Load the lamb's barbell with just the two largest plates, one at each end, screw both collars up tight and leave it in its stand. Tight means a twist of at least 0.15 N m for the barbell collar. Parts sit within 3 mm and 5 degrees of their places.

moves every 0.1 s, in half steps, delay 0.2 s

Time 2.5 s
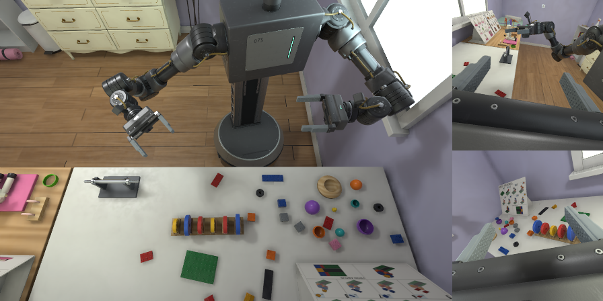C564 R443661337567507426426522436110e401699433 L557646356400507503503507600110e662674397

hold
B500500496
B501500487
B502500473
R498500501 B503500460
L496500499 B503500448
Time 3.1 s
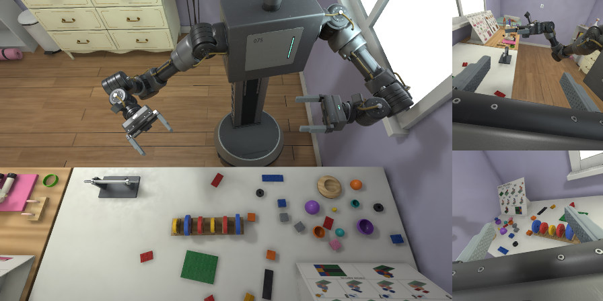C564 R438661340564507424424521438110e399699437 L554646355400507506507507600110e660674392

R495500503 L496500501 B504500438
B505500429
B505500424
L498500499 B505500421
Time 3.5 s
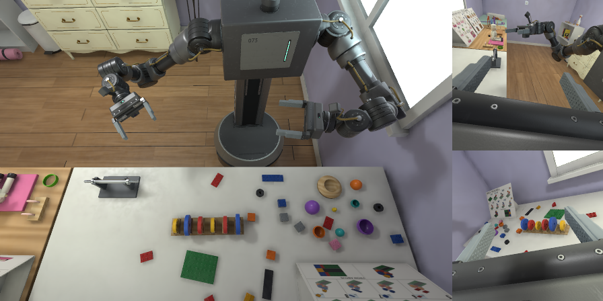C564 R414661360548507412414522455110e396699460 L531646352404507526526507596110e645674371

B505500420
B506500421
B505500425
B505500431
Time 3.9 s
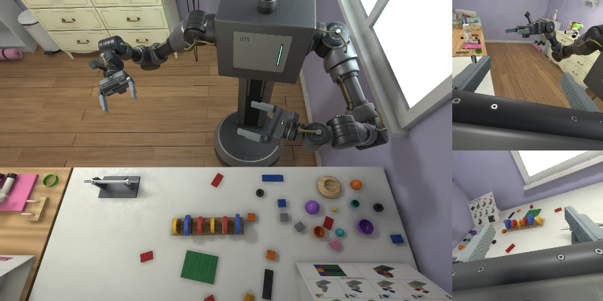C564 R393661389527507404406522475110e398699490 L504646355412507547547507588110e620674347

B504500440
B503500451
R502500499 B502500463
L504500499 B502500476
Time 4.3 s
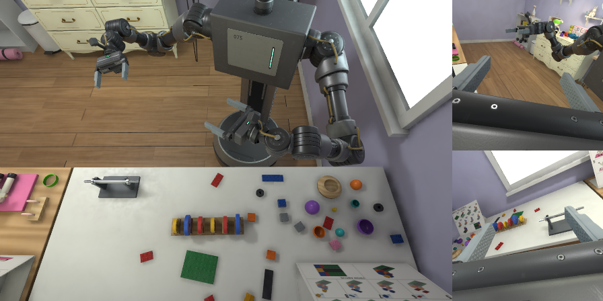C564 R383661410512507401403522490110e404699512 L488646359420507559560507580110e597674333

R503500497 B501500490
L505500497
R503498497
hold
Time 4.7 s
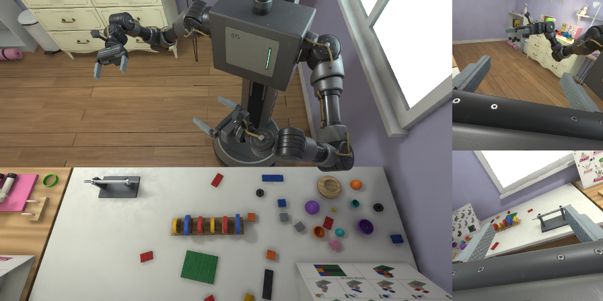C564 R381662416508507401403522494110e406699518 L483646361423507563563507577110e591674330

hold
hold
hold
R501502496501500498500
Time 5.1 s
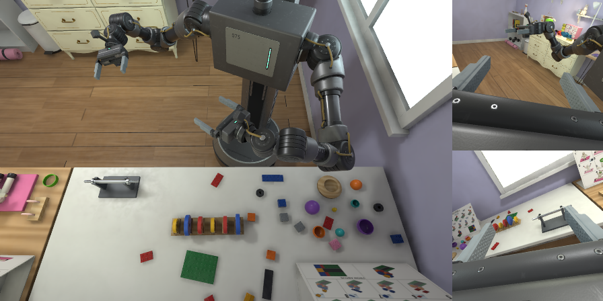C564 R381661416508507401403522494110e406699517 L484646361422507563563507577110e592674330

R500506492499500496500
R500510484498498491500
R500516477499498489500e500514479
R502520469498496485500e500518471
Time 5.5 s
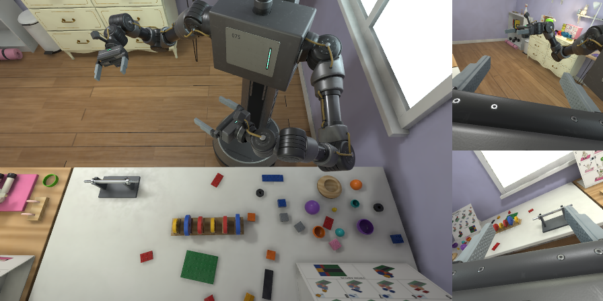C564 R381662414509506401403524493110e406700516 L484646361422507563563507577110e592674330

R505526460499496483500e499524465
R508530450498494479500e499524458
R510534441498494477500e499526452
R517536432499492473500e499526446
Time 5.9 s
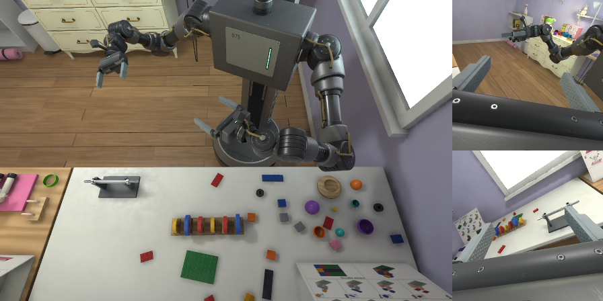C564 R382668405513504401407536489110e406704510 L484646361422507563563507577110e592674330

R524538422501490473500e499528437
R533538412502488471500
R542540400502486469500
R555540391504484470500
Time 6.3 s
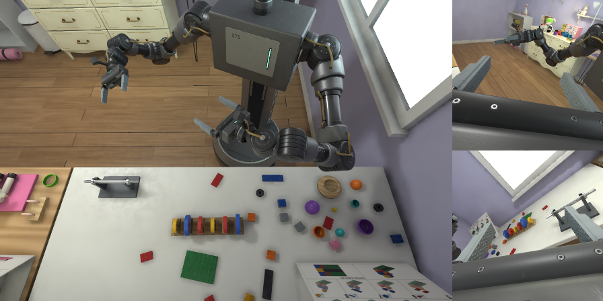C564 R386674393519502402415550484110e405709499 L484646361422507563563507577110e592674330

R568540382508482471500
R582536377509478474500
R596532371511476474500
R609528369514474479500e500500388
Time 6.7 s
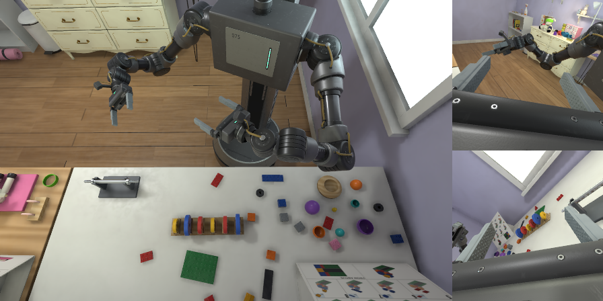C564 R400682368533501406430568477110e405712481 L484646361422507563563507577110e592674330

R623526370517474482500e498490387
R635524374518474486500e499480385
R645524381521472491500e504474381
R653522391521472498500e507464379
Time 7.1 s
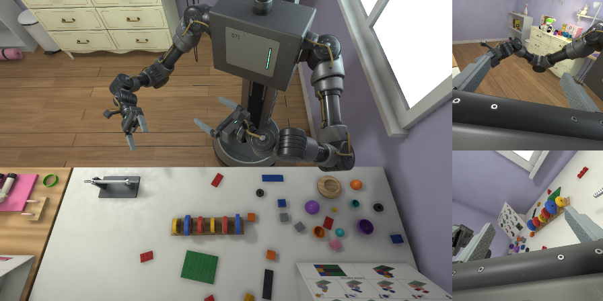C564 R424687344549506413443578474110e406711460 L484646361422507563563507577110e592674330

R654524402524474505500e508456382
R655528412525476509500e511446385
R648532425525478515500e513438387
R636536436525480522500e513430394
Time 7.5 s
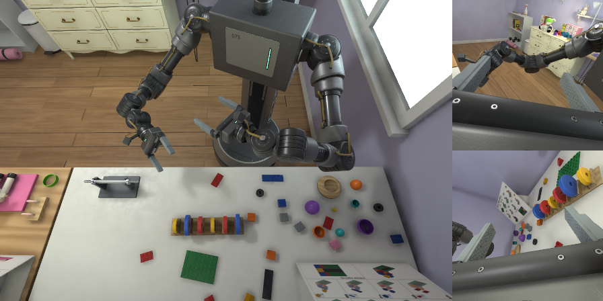C564 R449691328561518423446580475110e407704437 L484646361422507563563507577110e592674330

R623542447525482528500e516424397
R604546454522486533500e519418403
R585548462521488537500e520414412
R564548466518494538500e522412421
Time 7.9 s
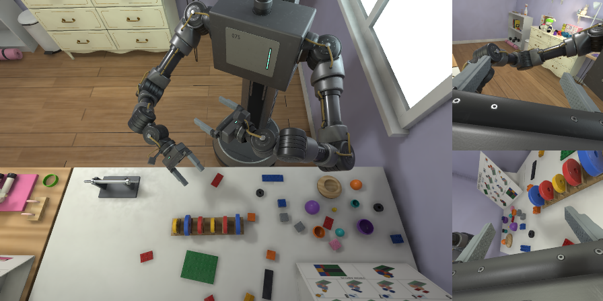C564 R475700316565542436434572481110e411690418 L484646361422507563563507577110e592674330

R540548468515498542500e524412430
R519546470511500543500e523412438
R498540470509502544500e526414443
R481532472507504543500e524414453
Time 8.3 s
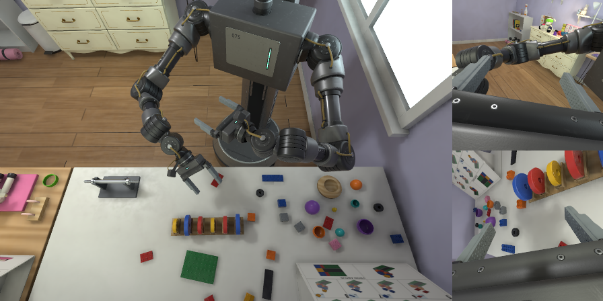C564 R482709310552563442417554485110e415674404 L484646361422507563563507577110e592674330

R467522470505506543500e526420459
R456514471501508542500e527426464
R448506471499508539500e525432472
R445500472499510535500e520436479
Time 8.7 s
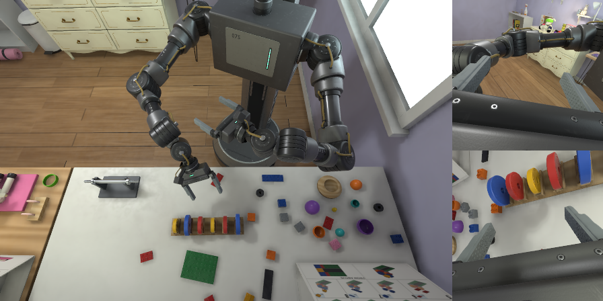C564 R476713304530576442405530489110e420659396 L484646361422507563563507577110e592674330

R445492472497510532500e519442483
R448488477496508528500e516450486
R452486480495506524500e515456490
R459488484497506520500
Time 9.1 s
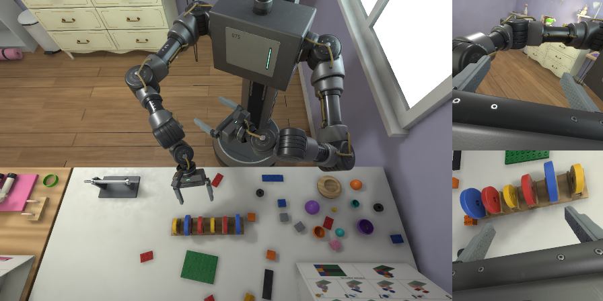C564 R467712300513578439401512494110e424648393 L484646361422507563563507577110e592674330

R466486486496506515500
R478490490497504512500
R487494494
hold
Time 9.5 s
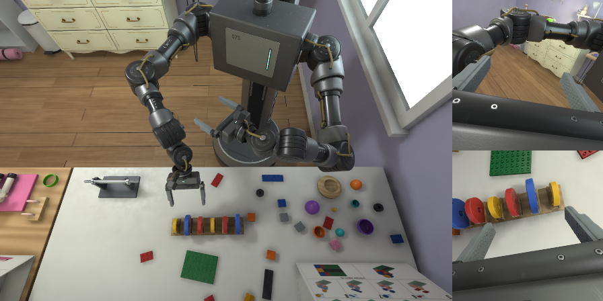C564 R460710297503578437400501497110e426644392 L484646361422507563563507577110e592674330

hold
hold
R502498501500500500460 L501502498501496498460
R502498501500500500460 L502506492501492496460
R500498500500500500460 L502514484504484495460
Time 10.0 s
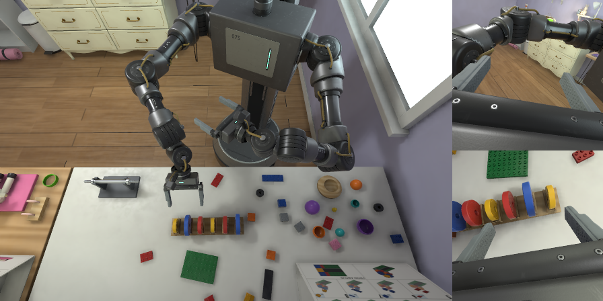C564 R460710296502578437400500497110e426643392 L484646361422507563563507577110e592674330

R500500500500500500460 L505522474507478491460
R500500500500500500460 L505532468508470488460
R500500500500500500467 L507536460508464486463
L509538459509462484500
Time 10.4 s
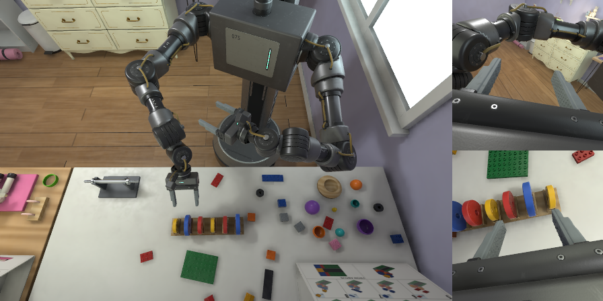C564 R460710296502578437400500497062e426643392 L484649358416509554554502584066e597677331

L510538457509460484500
L510538457509462484500
L510540457509460484500
L510540457511460484500
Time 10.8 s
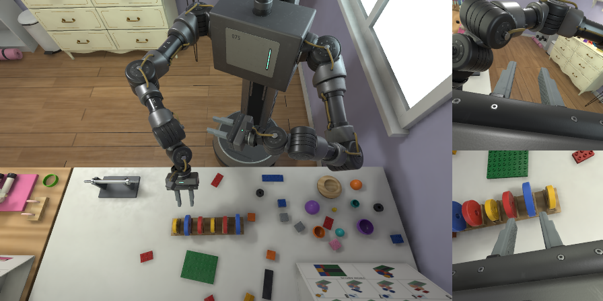C564 R460710296502578437400500497036e426643392 L486657350407516533532492595036e604679333

L512540458511460484500
L512538458509462484500
L512540458509462484500
L512540458509460484500
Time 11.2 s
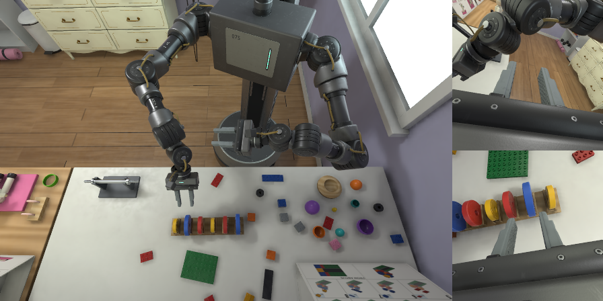C564 R460710296502578437400500497036e426643392 L488664342403524510506484599036e608680334

L514542458509460484500
L516540457509460484500
L516540459509460484500
L516540459509460484500
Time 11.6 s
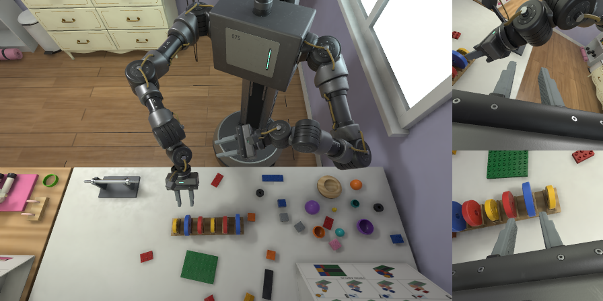C564 R460710296502578437400500497036e426643392 L491673333408535484476478595036e609678334

L516540459509460482500
L518542457509460482500
L518540459509460482500
L517542461511460482500e460444479
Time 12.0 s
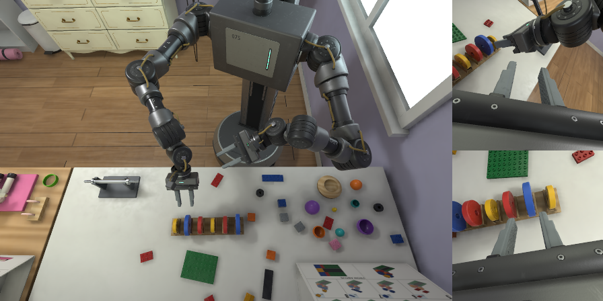C564 R460710296502578437400500497036e426643392 L494680325419546464450477584036e604673331

L517540461511460484500e461422477
L519540462509462484500e458410478
L521542460509460482500e446406477
L521540460509460482500e433408486
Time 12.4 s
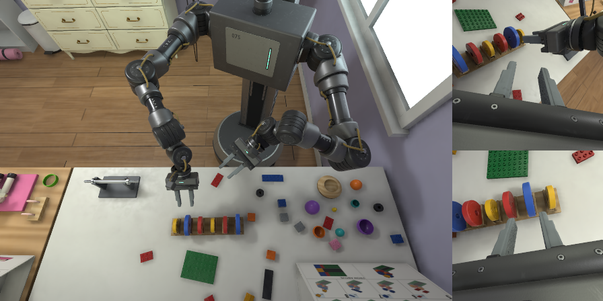C564 R460710296502578437400500497036e426643392 L498688317435556449429478566036e597661327

L521540462509460482500e427410492
L520540464509460484500e426418496
L520538464511460484500e425416502
L522538465511460482500e427424509
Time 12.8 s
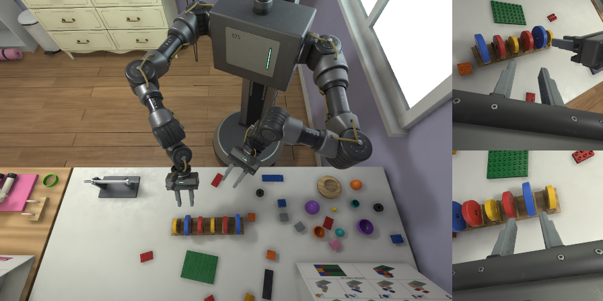C564 R460710296502578437400500497036e426643392 L502696310456566439412483545036e585645325

L522538465511460482500e423430514
L522538467509460482500e427446517
L522536467509460484500e426452521
L520532472508466486500e432466521
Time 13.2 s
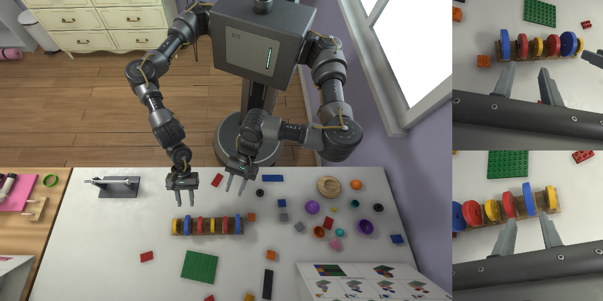C564 R460710296502578437400500497036e426643392 L505703304477573435403490523036e572633327

L517526478508472488500e445476518
L513520485505480491500e461484514
L509514490504486495500e470492510
Le484494506
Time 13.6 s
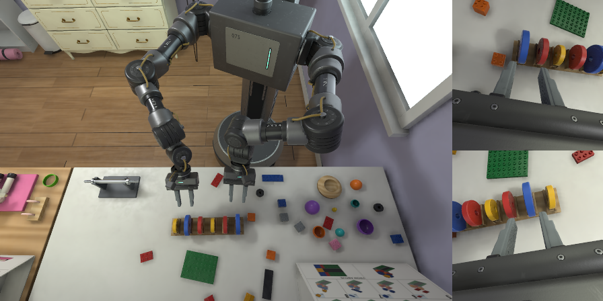C564 R460710296502578437400500497036e426643392 L509708299497577436400498502036e561627330

L501500498
hold
R499500502 L498500499500500500500
R502500501 L500500500
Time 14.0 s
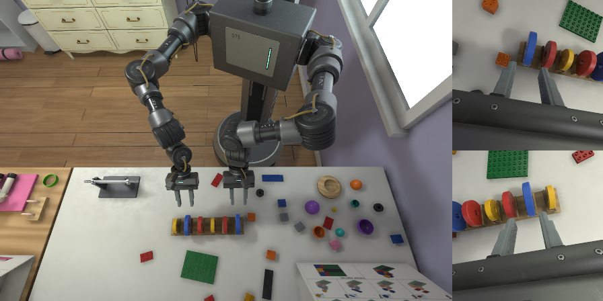C564 R460710296502578437400500497036e426643392 L510710298501578437400500497036e560627331

R501504498 L499504498
R500510492 L500510492e495496503
R499522483499502502500 L499522483e491498504
R495534472 L498534470501500498500e489506503
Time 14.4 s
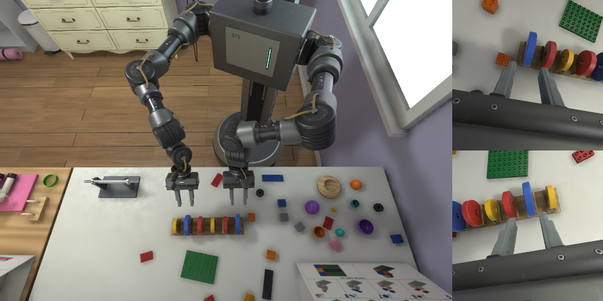C564 R460710296502578437400500497036e426644391 L509710297501578437400500497036e559627331

R495544465 L496542463
R496548462 L497548460
R498546464 L498546462
R500540469 L501540467e504540493
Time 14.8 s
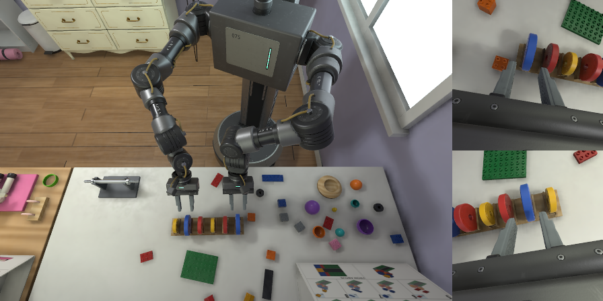C564 R459717291501578437400500498036e433649388 L509716292502578437400501497036e558630331

R500528477 L501530475e508534494
R500520485500502500500 L500520485e505520497
R498512491 L500512492e502512499
R501506496 Le502502501
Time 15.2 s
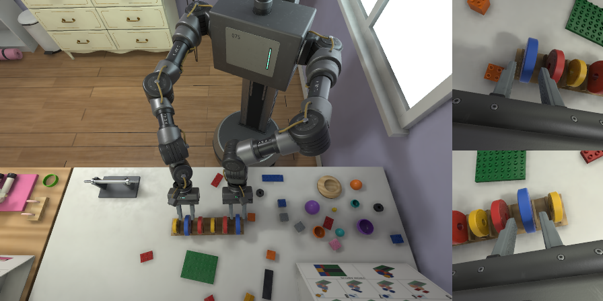C564 R459724285501578437400500498036e440653386 L509724286502578437400501497036e558637330

hold
hold
R500498500
L500500500
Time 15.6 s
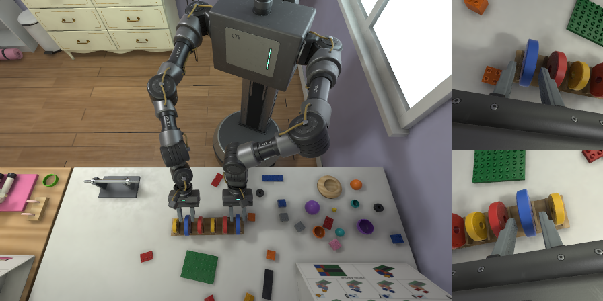C564 R459725284501578437400500499036e441654386 L509725286502578437400500497036e558637330

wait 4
R498498501500500500464 L500500500500500500464
hold
hold
hold
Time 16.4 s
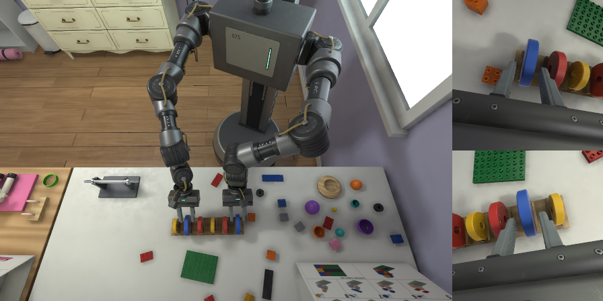C564 R459724285501578437400500499029e441654386 L509725285502578437400500497032e558637330

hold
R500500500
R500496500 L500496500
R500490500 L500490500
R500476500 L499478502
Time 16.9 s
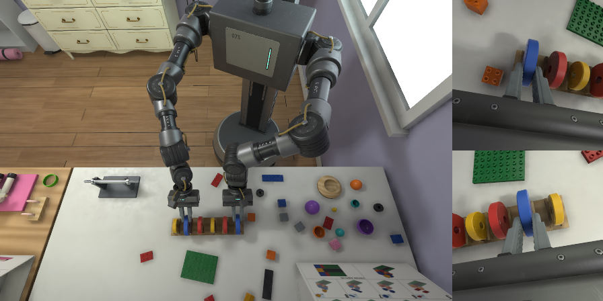C564 R459724285501578437400500499016e441654386 L509725285502578437400500497016e558637330

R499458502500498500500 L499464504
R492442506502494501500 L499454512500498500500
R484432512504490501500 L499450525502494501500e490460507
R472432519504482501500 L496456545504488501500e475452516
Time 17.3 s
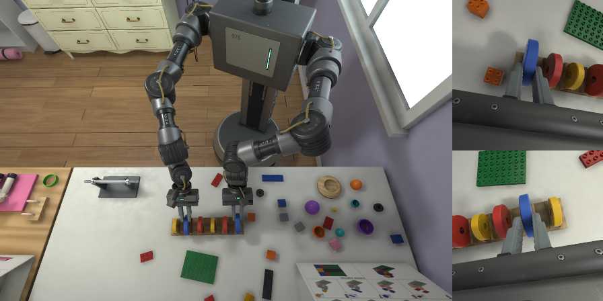C564 R458716285502578438400499497016e439649386 L509718287502578437400500497016e559633330

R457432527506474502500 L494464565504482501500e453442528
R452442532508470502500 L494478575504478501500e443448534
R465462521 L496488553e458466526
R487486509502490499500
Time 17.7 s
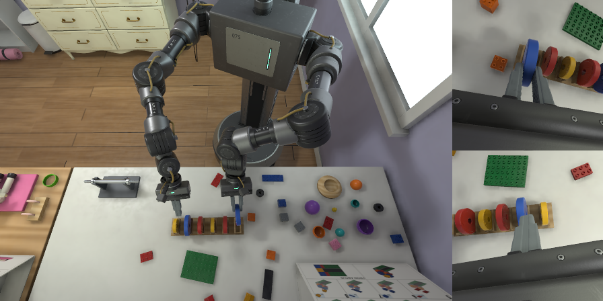C564 R451706289509580441401499483000e430640390 L508713296507579439401499487016e552624334

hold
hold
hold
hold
